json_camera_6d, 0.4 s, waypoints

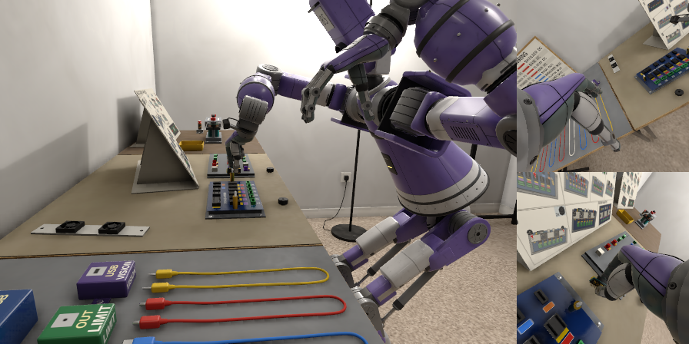R -78 -10 1080, -2 97 26, -44 -24 86, 2, tips 15 34 124, 16 57 125, 7 45 63, -10 43 56. L 146 -105 613, -1 96 26, 99 -2 11, 96, tips 15 12 123, 21 -106 124, 4 -106 125, -13 -107 122. Base. Camera 317, 1 -96 -26
{"right": {"position": [-0.078, -0.010, 1.080], "rotation": [-0.896, 0.099, -0.433, -0.444, -0.239, 0.864], "gripper": 0.002, "thumb": [0.015, 0.034, 0.124], "index": [0.016, 0.057, 0.125], "middle": [0.007, 0.045, 0.063], "ring": [-0.010, 0.043, 0.056]}, "left": {"position": [0.146, -0.105, 0.613], "rotation": [-0.116, -0.262, 0.958, 0.993, -0.019, 0.115], "gripper": 0.096, "thumb": [0.015, 0.012, 0.123], "index": [0.021, -0.106, 0.124], "middle": [0.004, -0.106, 0.125], "ring": [-0.013, -0.107, 0.122]}, "base": [0.000, 0.000, 0.000]}

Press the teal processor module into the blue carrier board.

{"right": {"position": [-0.046, -0.006, 1.083], "rotation": [-0.986, 0.036, -0.161, -0.165, -0.259, 0.952], "gripper": 0.000, "thumb": [0.016, 0.043, 0.122], "index": [0.017, 0.050, 0.123], "middle": [0.007, 0.044, 0.063], "ring": [-0.010, 0.043, 0.056]}, "left": {"position": [0.145, -0.105, 0.613], "rotation": [-0.116, -0.263, 0.958, 0.993, -0.018, 0.116], "gripper": 0.096, "thumb": [0.015, 0.012, 0.123], "index": [0.021, -0.106, 0.124], "middle": [0.004, -0.106, 0.125], "ring": [-0.013, -0.107, 0.122]}, "base": [0.000, 0.000, 0.000]}
